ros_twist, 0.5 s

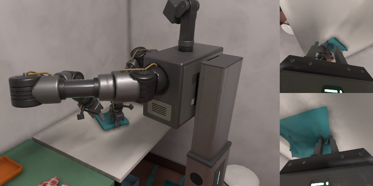R 472 26 17, 23 -8 -97, -91 33 -25, 21. L 398 212 175, 10 -49 -87, 98 20 0, 50. Base. Camera -437 852 764, 60 -69 -40, -75 -66 1

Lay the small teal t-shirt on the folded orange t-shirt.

right_twist: {linear: {x: 0.006, y: -0.002, z: 0.000}, angular: {x: 0.00, y: -0.01, z: -0.01}}
right_gripper: {position: 0.014}
left_twist: {linear: {x: 0.000, y: 0.000, z: 0.000}, angular: {x: 0.00, y: 0.00, z: 0.00}}
left_gripper: {position: 0.050}
cmd_vel: {linear: {x: 0.000, y: 0.000}, angular: {z: 0.000}}
